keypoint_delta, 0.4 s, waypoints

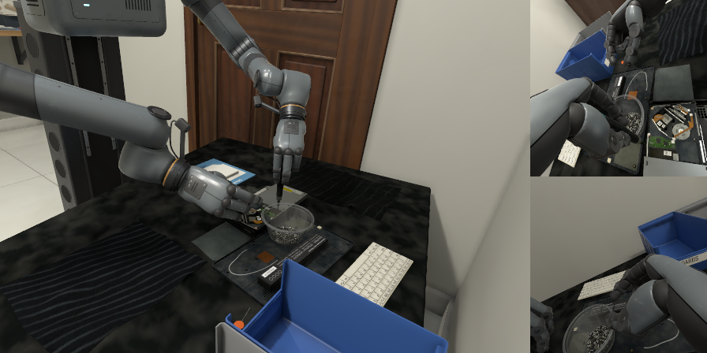R -8 326 562, 72 50 48, 55 -1 -83, 8, tips 17 29 123, 25 64 125, 6 44 75, -13 40 67. L 61 333 692, 1 100 0, 4 0 100, 8, tips 17 -34 123, 25 -58 124, 6 -59 124, -14 -43 56. Base. Camera 960, 3 44 90, 100 -7 0

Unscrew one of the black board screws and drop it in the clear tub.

R500501499498498506503498498t501500500i500500500m500500499r500500500 L500500500500500492499500508t505464483i498520490m500519489r500500500 B500500500
